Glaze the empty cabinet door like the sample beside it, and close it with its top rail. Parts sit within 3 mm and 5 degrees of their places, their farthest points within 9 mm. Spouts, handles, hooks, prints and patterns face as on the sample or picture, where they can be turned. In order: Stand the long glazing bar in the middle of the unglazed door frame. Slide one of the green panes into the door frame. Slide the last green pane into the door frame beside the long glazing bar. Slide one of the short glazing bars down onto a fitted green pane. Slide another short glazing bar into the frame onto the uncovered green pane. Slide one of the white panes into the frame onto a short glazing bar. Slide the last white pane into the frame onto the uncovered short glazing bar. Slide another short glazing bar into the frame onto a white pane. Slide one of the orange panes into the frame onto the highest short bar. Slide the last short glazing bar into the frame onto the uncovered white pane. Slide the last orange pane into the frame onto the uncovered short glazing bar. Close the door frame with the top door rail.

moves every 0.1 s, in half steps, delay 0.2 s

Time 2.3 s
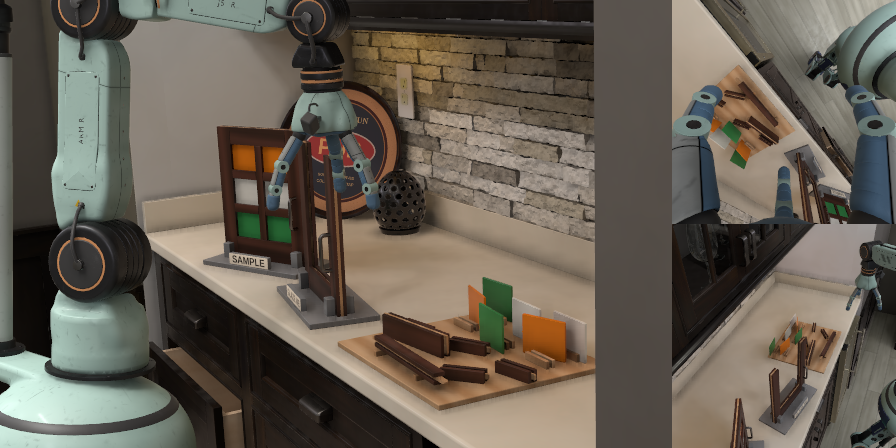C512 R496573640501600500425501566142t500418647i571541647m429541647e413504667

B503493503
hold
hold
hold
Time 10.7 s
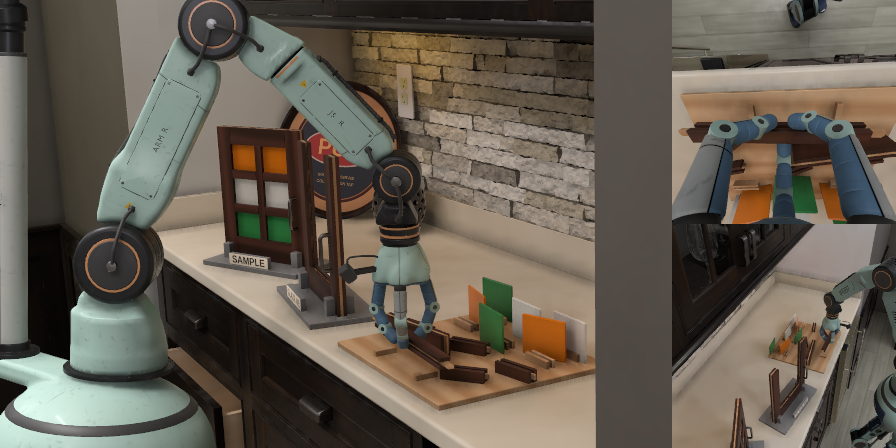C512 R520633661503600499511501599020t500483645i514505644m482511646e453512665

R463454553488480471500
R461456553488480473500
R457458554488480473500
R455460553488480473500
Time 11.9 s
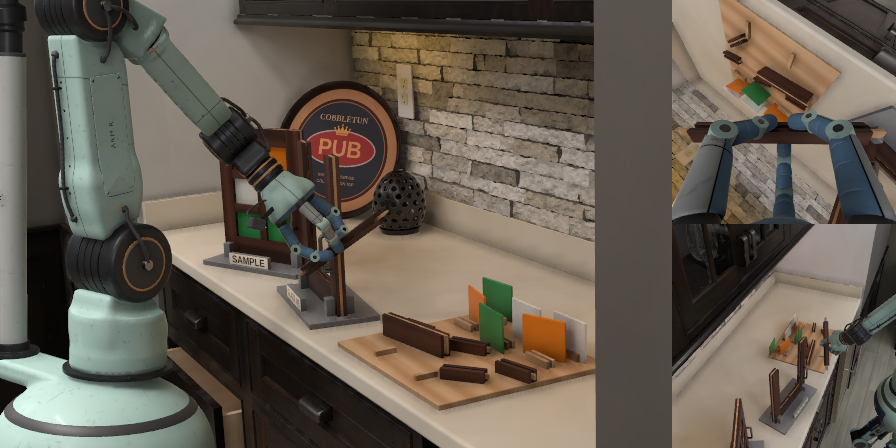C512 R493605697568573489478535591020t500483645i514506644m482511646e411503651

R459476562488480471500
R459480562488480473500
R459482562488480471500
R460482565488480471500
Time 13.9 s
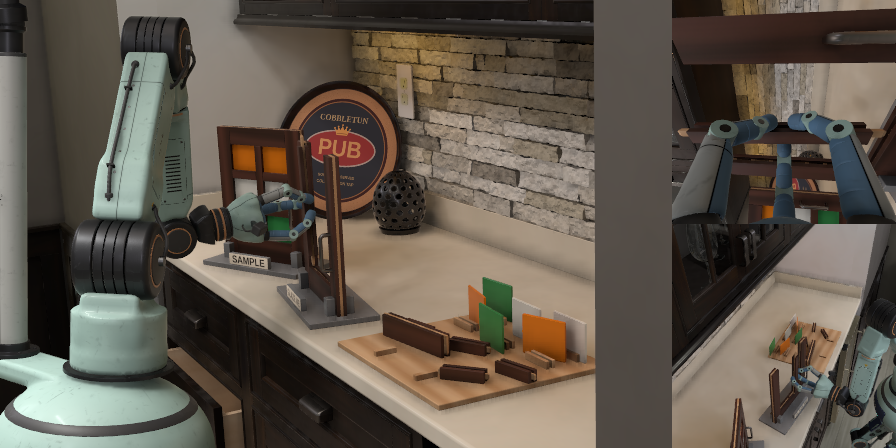C512 R481601756595492532490585552020t500483645i514506644m482511646e426523711

hold
R507506504500500502500
R515512508
R519514508500498502500
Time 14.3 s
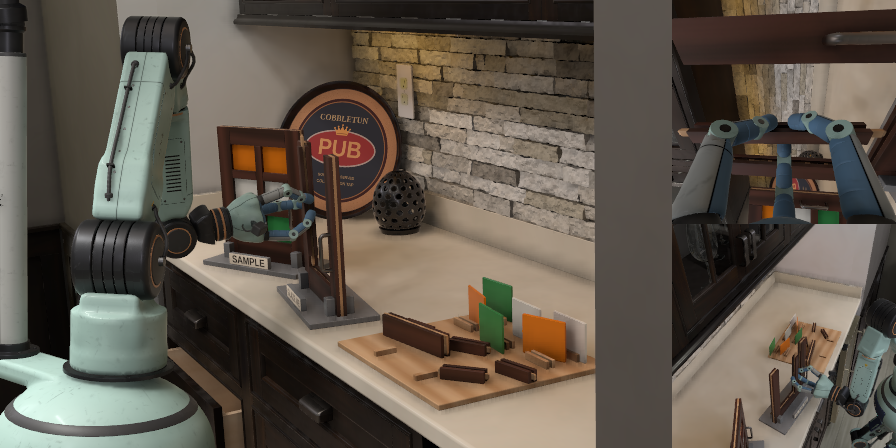C512 R481601756595492532490585552020t500483645i514506644m482511646e426523711

R519514508499498504500
R517514508
R515512508499500504500
R509508506
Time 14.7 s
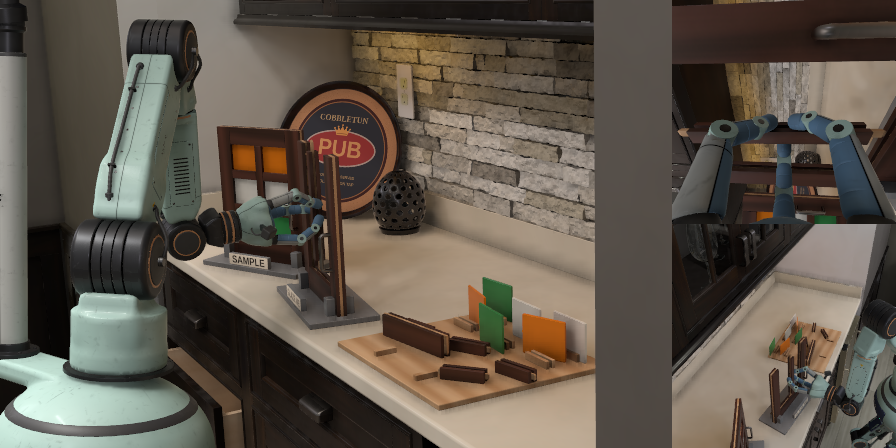C512 R485604758594494532488585552020t500483645i514506644m482511646e428524713

hold
hold
hold
hold
hold
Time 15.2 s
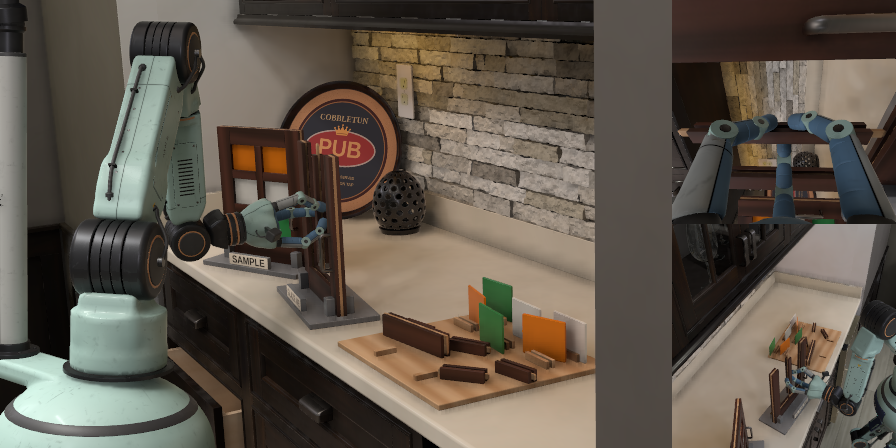C512 R487605759594495532486585552020t500483645i514506644m482511646e429525714

hold
R500502500
R500506500
R500510500
R500514500
R500516500
R500514500
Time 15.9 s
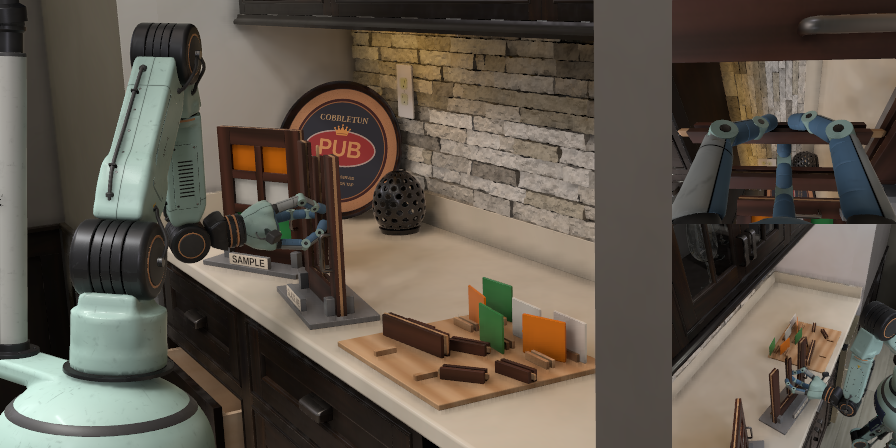C512 R487607759594495532486585552020t500483645i514506644m482511646e429526715

R500512500
hold
hold
hold
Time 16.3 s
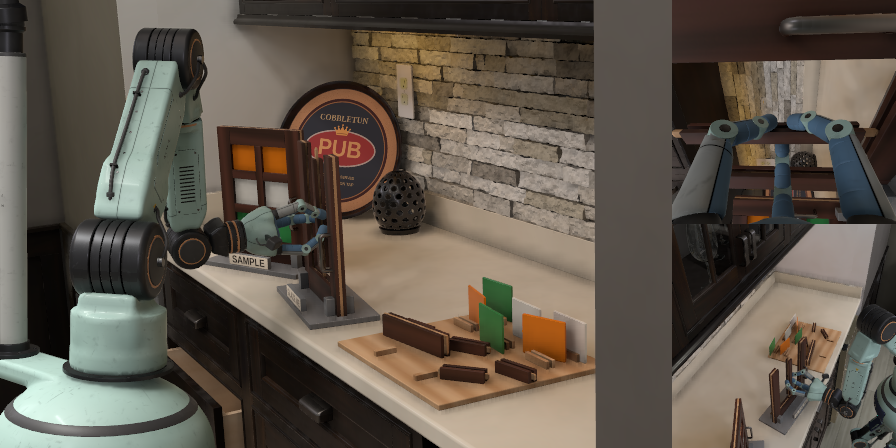C512 R487609759594495532487585552019t500483645i514505644m480509646e430528717

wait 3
R500494500
R500488500
R500484500
R500484500
R500490500
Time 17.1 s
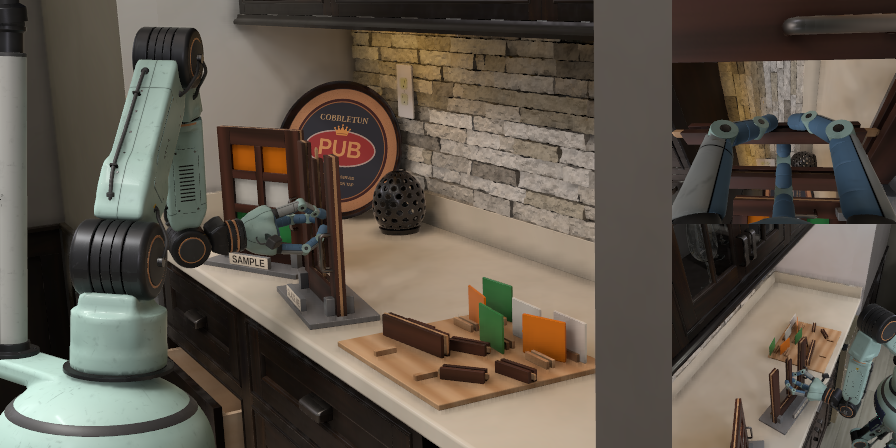C512 R487608759594496532486585551020t500483645i514506644m482511646e429527716

R500496500
hold
hold
hold
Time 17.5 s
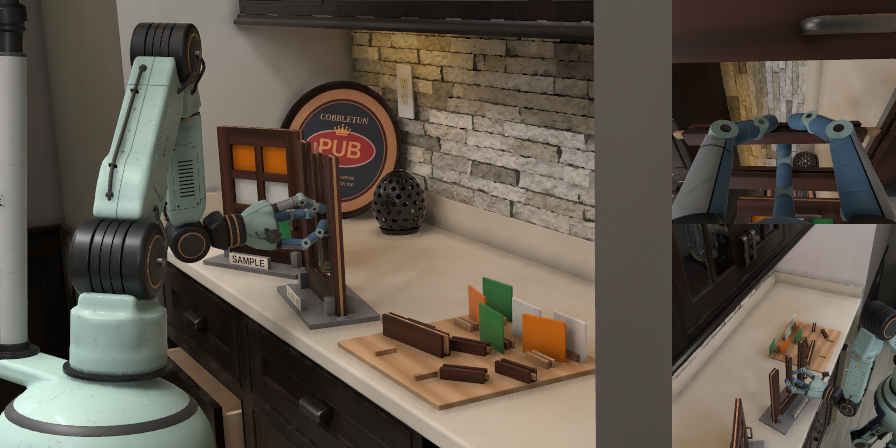C512 R487606759594495532486585552020t500483645i514506644m482511646e429525714

hold
hold
R500504500501500502500
R498508500503500505500
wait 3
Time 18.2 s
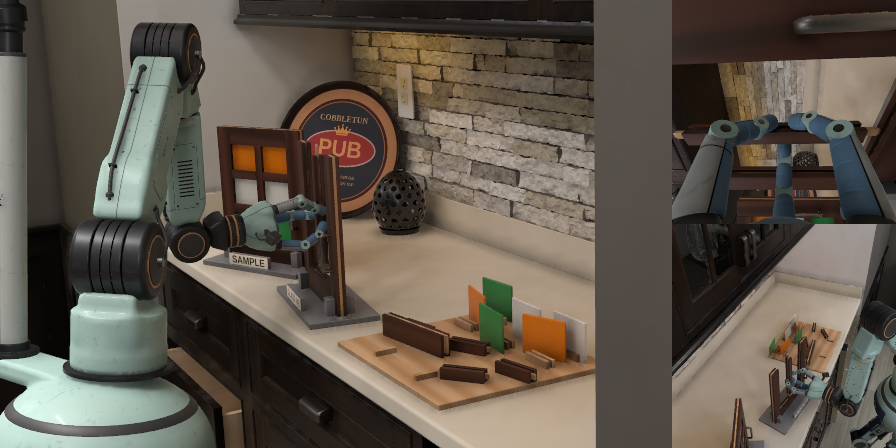C512 R487607759595497532485584553020t500483645i514506644m482511646e429525714

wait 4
R500500498
R502502499
R502508499
R500514498
R500516500
R500516500
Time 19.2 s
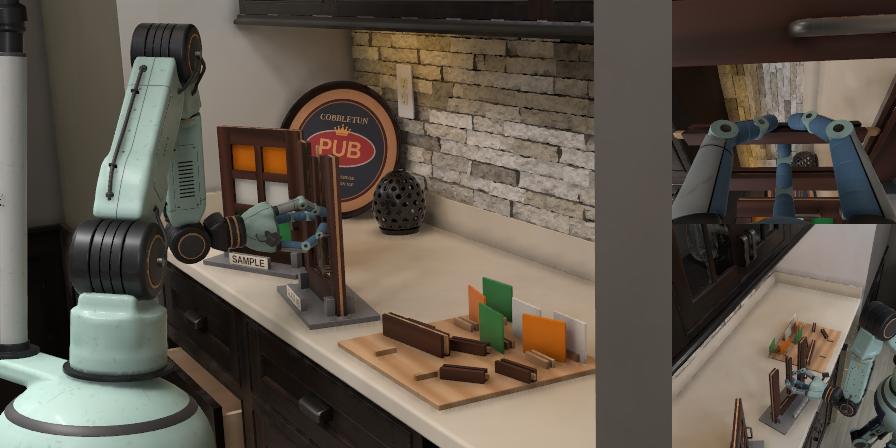C512 R487608758595497532485584553020t500483645i514506644m482511646e429526715

Rm509498497
hold
Ri498503500m509499497
hold
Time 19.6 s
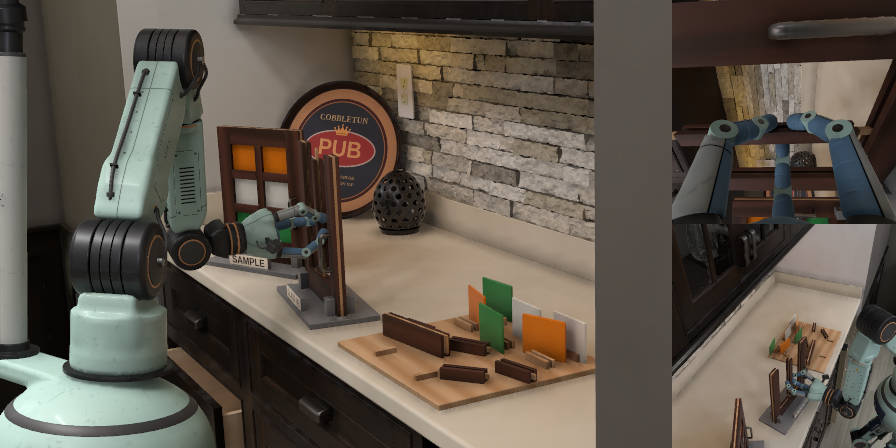C512 R487610758595497532485584553019t500483645i514505644m481509646e430528717

hold
Rm509498497
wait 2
R500496502
R500488502
R500484500
R500484500i496500499m507494497
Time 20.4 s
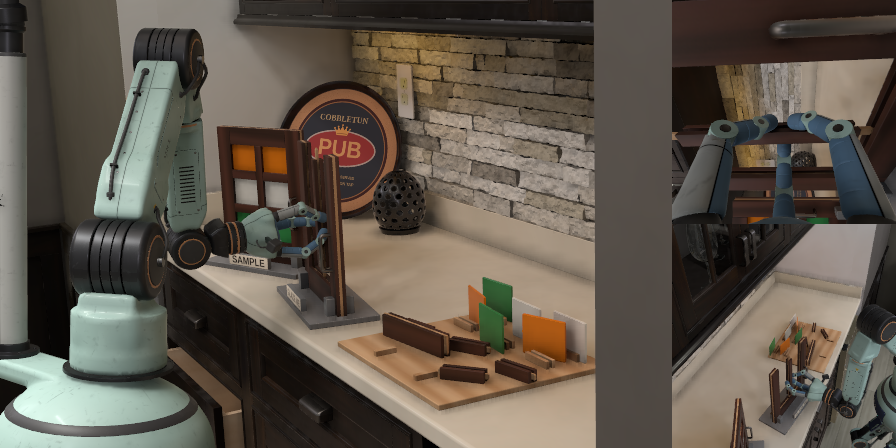C512 R487610758595497532485584553020t500483645i515506644m482512646e430528717

R500488500m505492497
hold
Ri497501499
Rm507494497
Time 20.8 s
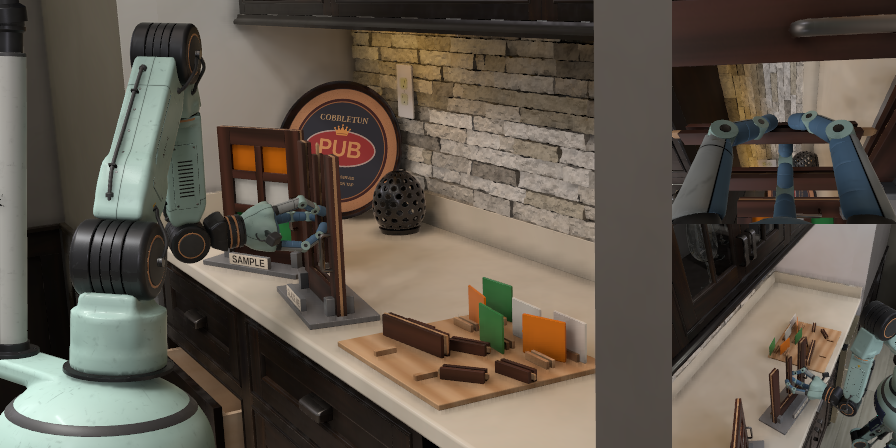C512 R487607758595497532485584553020t500483645i514506644m482512646e429526714

hold
hold
hold
R498504500496500499500
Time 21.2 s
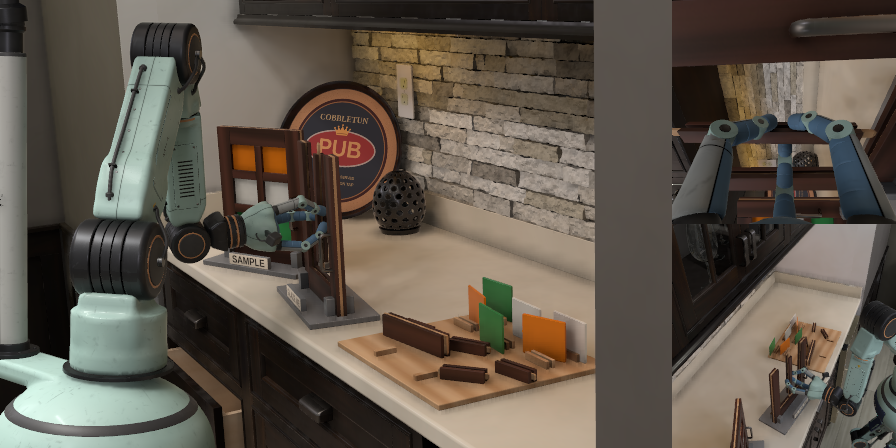C512 R487607758595497532485584553020t500483645i514506644m482512647e429526714

R496506499492500498500
hold
R499502498
hold
R500500500
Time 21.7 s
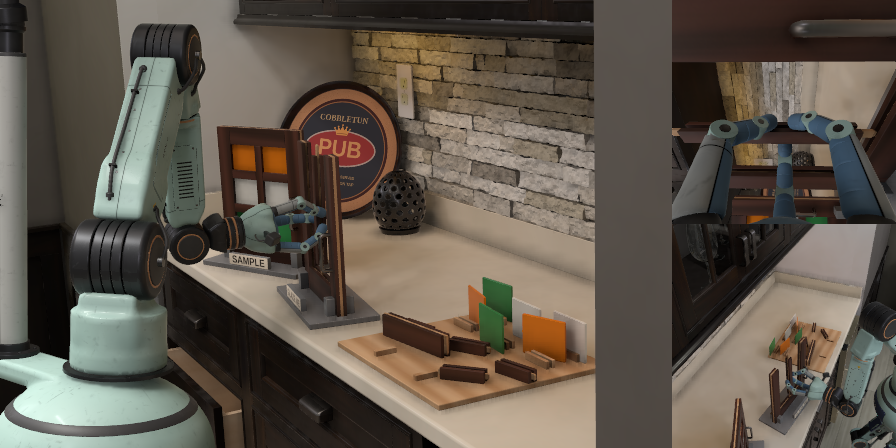C512 R486608758595497533485586550020t500483645i514506644m482512647e429526715

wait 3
R502500500
R501502502
R501506502
R500512500
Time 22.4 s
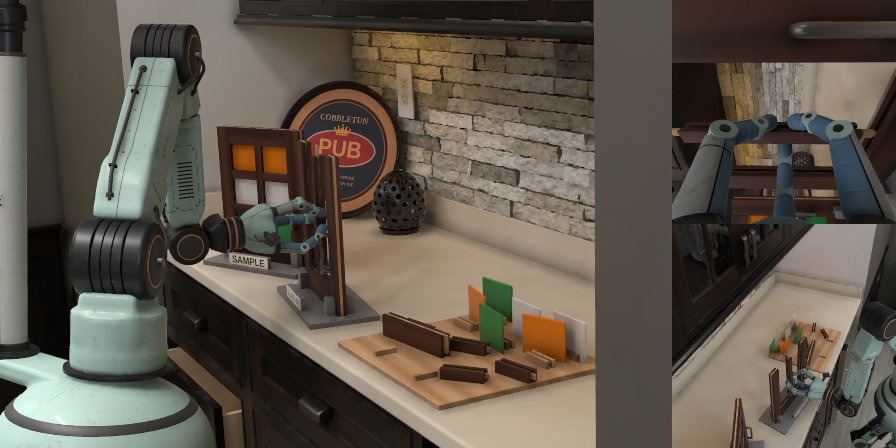C512 R486608758595497532485585550020t500483645i514506644m482512647e429526715

R500516500
R500516500
R500512500
hold
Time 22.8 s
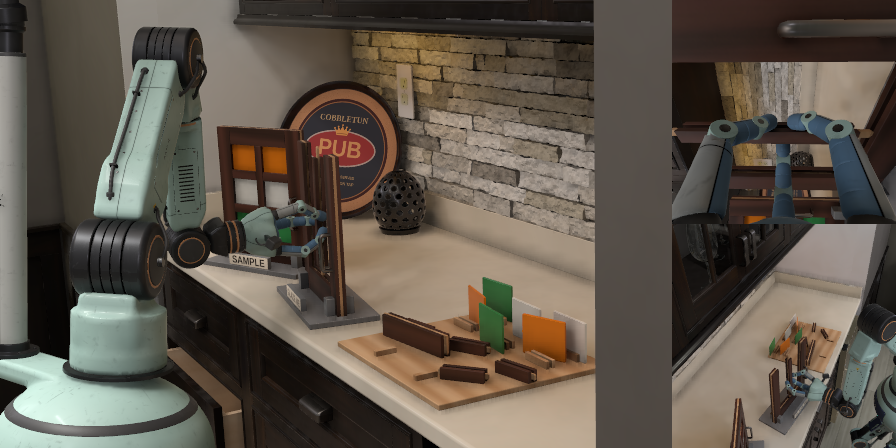C512 R487610758595497532485585550020t500482645i514505644m481509647e429528717

hold
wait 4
Rt500500499i499503500m507499497
R500500500t500492501i507507502m499503499
R500498498t500484502i515512503m491508500
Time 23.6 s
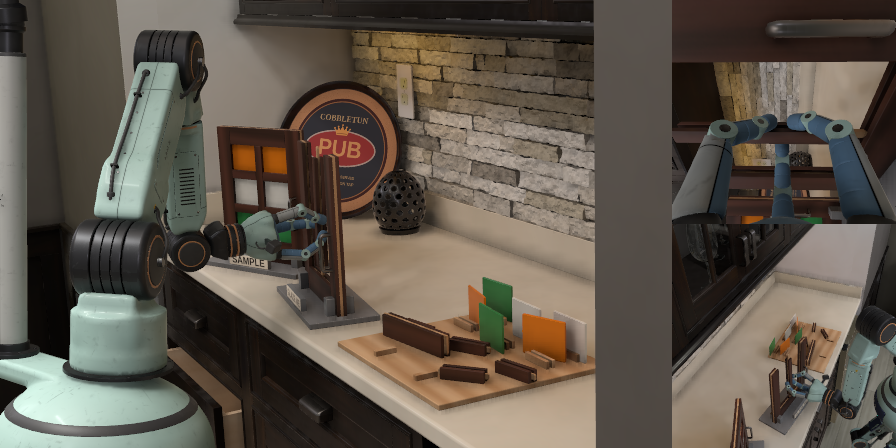C512 R487611758595497532485585550020t500482645i514505644m480509647e430529718

R500496498t500483501i517512502m488509500
R502488499496500507500i513509501m489507500
R502480500494502515500t500495500i507504500m494504500
R500470500492504525500
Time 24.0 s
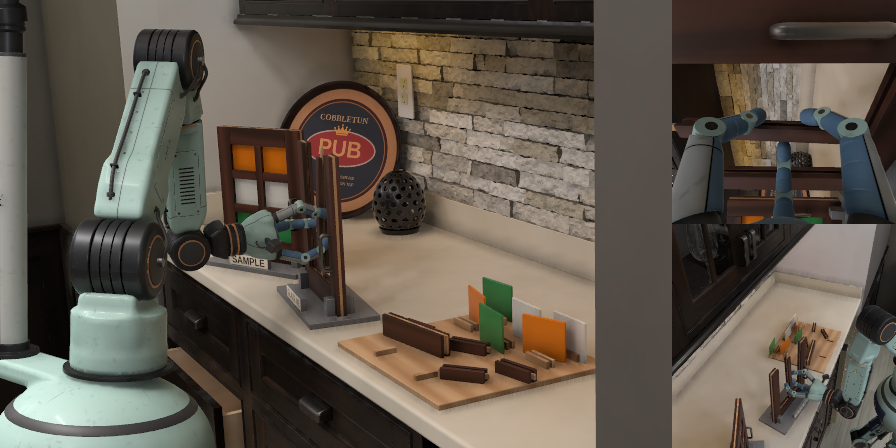C512 R487611758595498533485586549049t500466646i528516646m472516646e430528717

R500462500489506530500
R502454500486506534500
R501452502486504536500
R501446502487504536500
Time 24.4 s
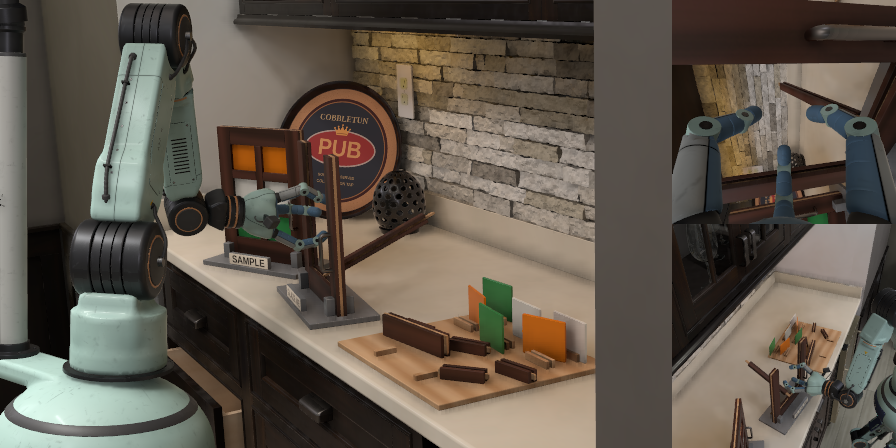C512 R487604758594518529470585544058t500463647i532519646m468518646e427517703

R500438502489504537500
R500430502489502537500
R500426500489502537500
R500432500494504536500
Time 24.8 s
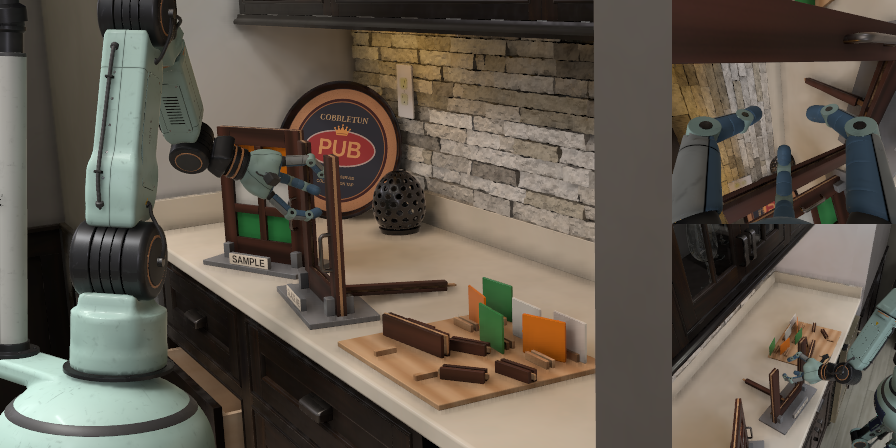C512 R487593758586545523449577538058t500463647i532519646m468519646e425508681

R500442502497510532500
R499462504500516527500
R499478504503522523500
R501492502508526520500
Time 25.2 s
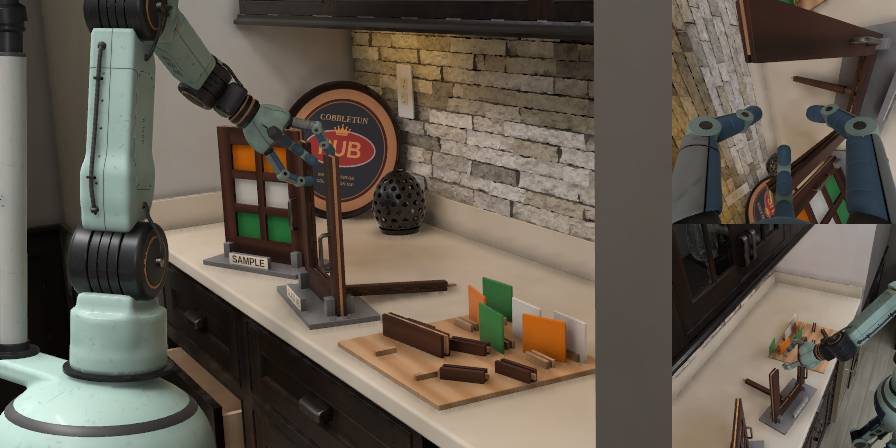C512 R487579758573566518433564539058t500463647i532519646m468519646e423505669

R501498502510530519500
R501502502509532516500
R503502503509534516500
R503502503509534516500
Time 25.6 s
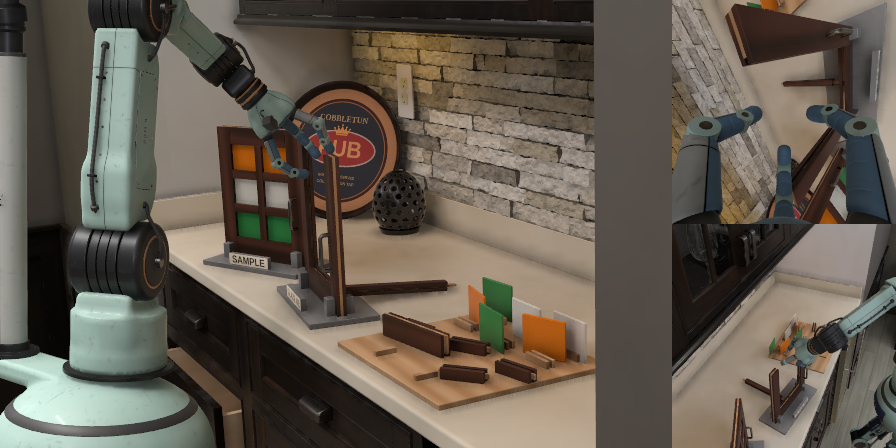C512 R486578758565576508434550556058t500463647i532519646m468519646e424505672

R501502502510532519500
R501502502510532519500
R504502501510532517500
R503502503509532516500
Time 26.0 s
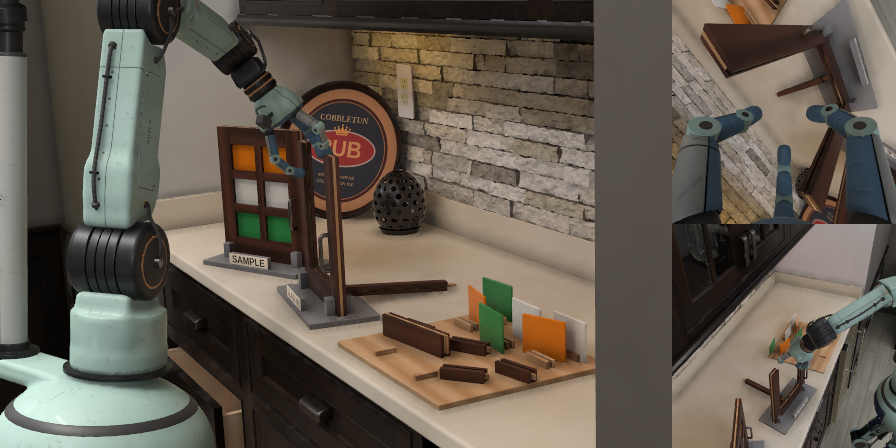C512 R487578759555584499444537574058t500463647i532519646m468519646e426507678

R502502500509532516500
R502502500510532517500
R504502501510532519500
R503502503510532519500
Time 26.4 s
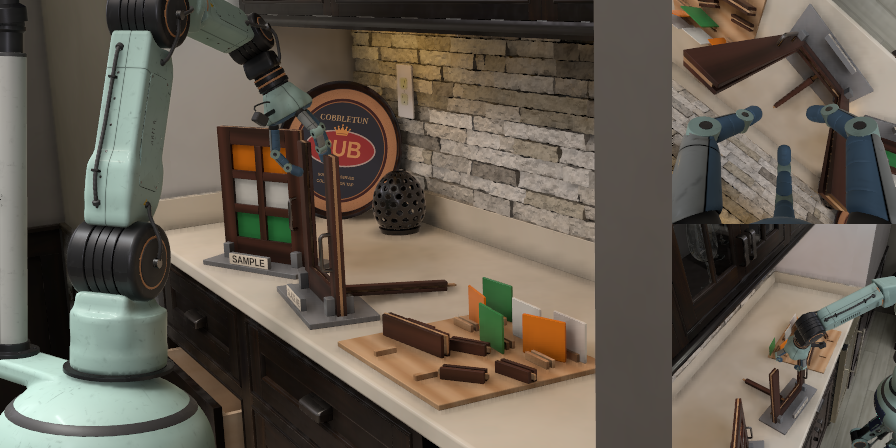C512 R487579759543590493460525588058t500463647i532519646m468519646e428509683

R503502503510532517500
R502502500509532516500
R502500500509530516500
R502502500510532519500
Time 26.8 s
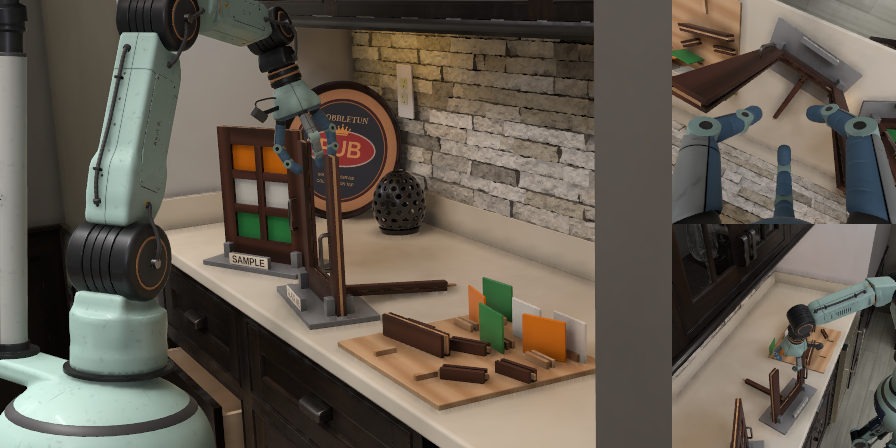C512 R487580759528596492480514597058t500463647i532519646m468519646e431510686

R504504501510532519500
R504502501510532517500
R502502500510532517500
R502502500509530516500
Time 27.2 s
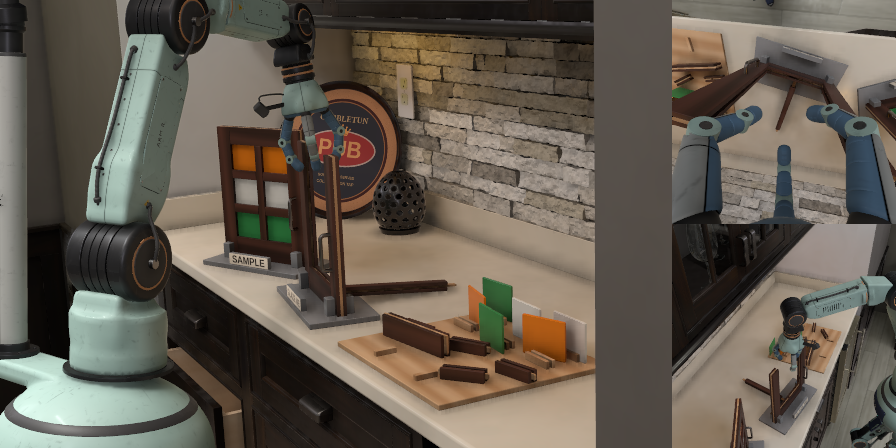C512 R487580759513599494503505600058t500463647i532519646m468519646e435512688

R502502500509528516500
R502502500506518512500
hold
R500500500500502500500
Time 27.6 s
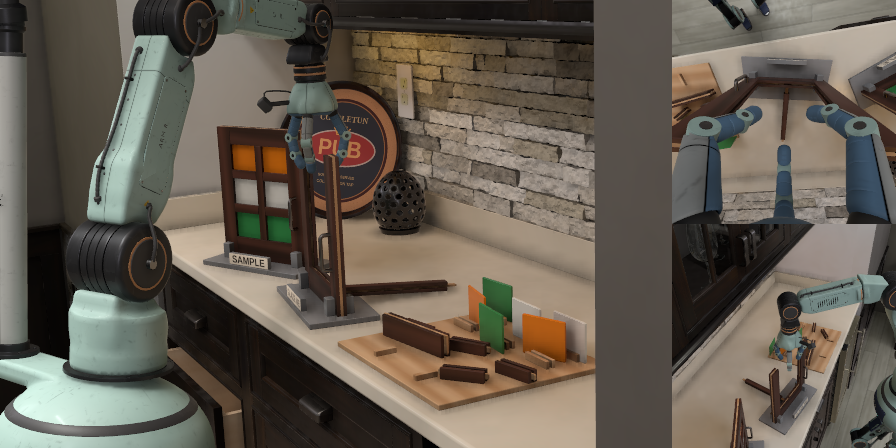C512 R487581760501600500524500597058t500463647i532519646m468519646e438513688

hold
hold
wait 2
R506502501500484500500t500505500i496498500m504498500
R513506505500468500500
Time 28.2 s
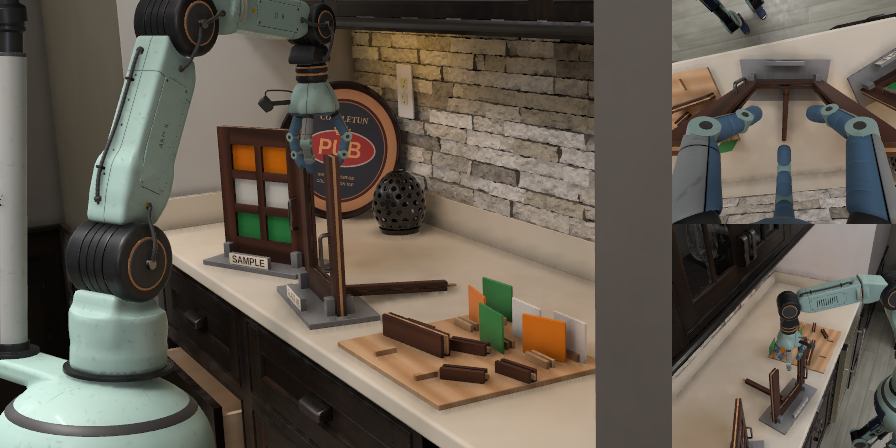C512 R487581760500600500525500597058t500463647i532519646m468519646e438513688

R517508506500462500500t500505500i496498500m504498500
R515508506500462500500t500501500i499499500m500499500
R515508506502462500500t500505498i494496498m506496498
R515508506502464500500t500501500i498499500m502499500
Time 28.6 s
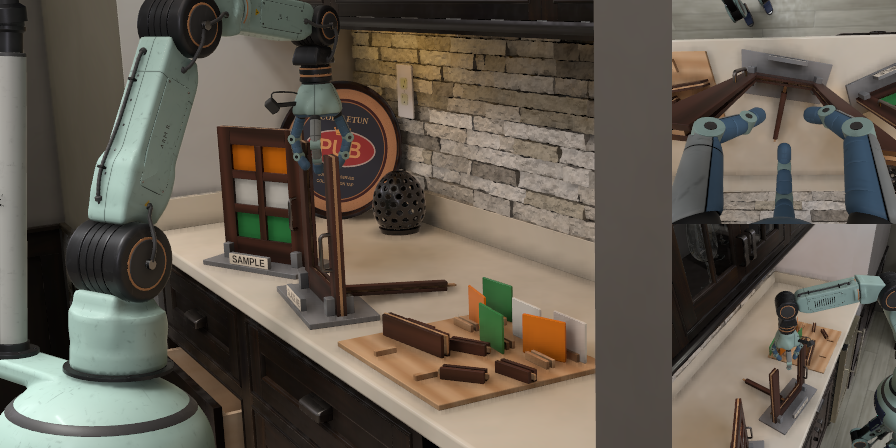C512 R489582760500600500507500600049t500468647i529517646m472517646e439514690

R515508506500464500500t500505499i494497499m506497499
R515508506500462500500t500498501i501501501m498501501
R515508506500462500500m498501501
R515506506500464500500i502501501
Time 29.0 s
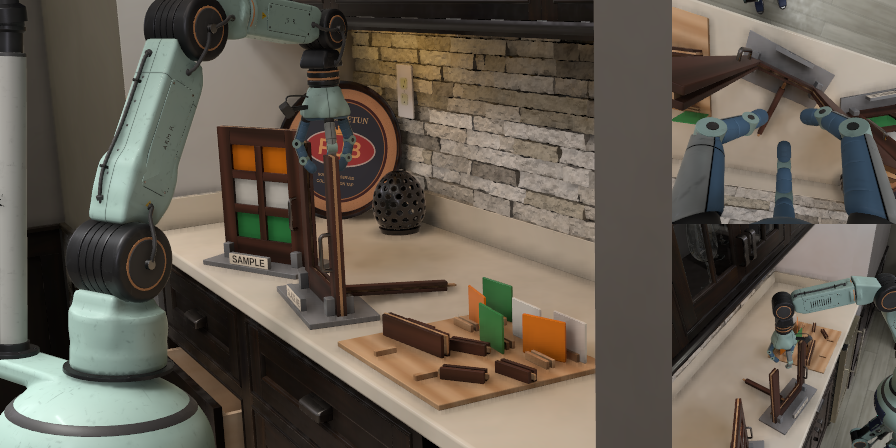C512 R493583761500600500479500598042t500471646i525515646m475515646e441515692

R513506507500464500500
R515508508500464500500
R515508506500464500500
R514510503500462500500
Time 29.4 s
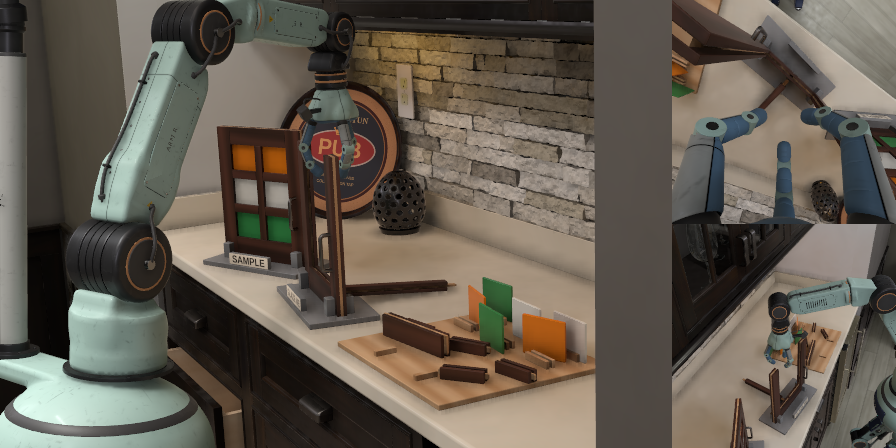C512 R496585763500600500452500588045t500469646i526515646m474515647e444517694

R513514505500462500500
R513518505502464500500
R513522507502464500500
R511526507500464498500
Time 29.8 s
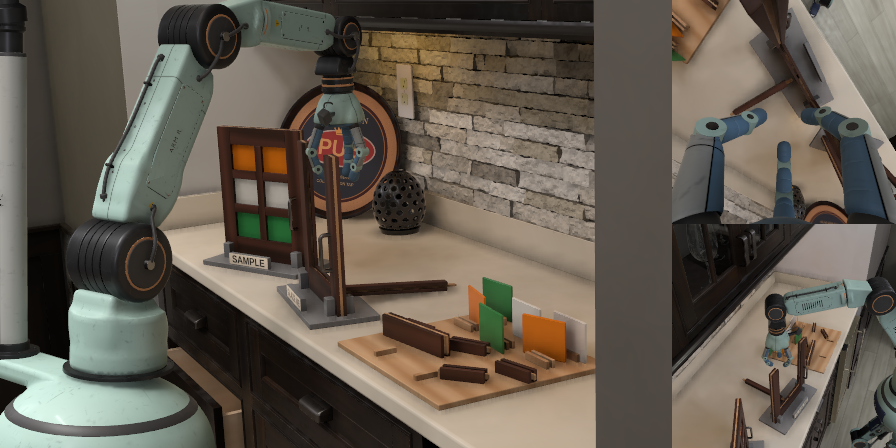C512 R499587764500600499430500571045t500469646i526515647m473515647e446519696

R511530507500462498500
R511532507500462500500
R511538505500466500500
R511544505500470500500
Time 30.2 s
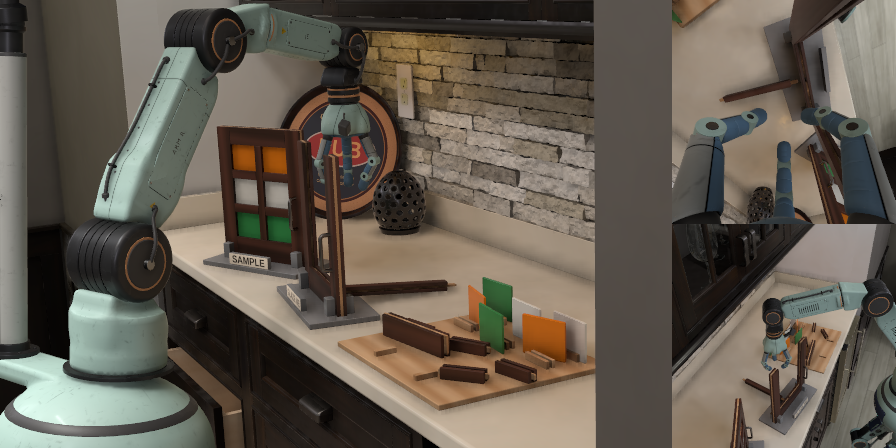C512 R502593765500600500413500549045t500469646i526515647m473515647e448521698

R516560504500480502500
R524576503500490502500
R536582504499496504500
R546574505499500504500
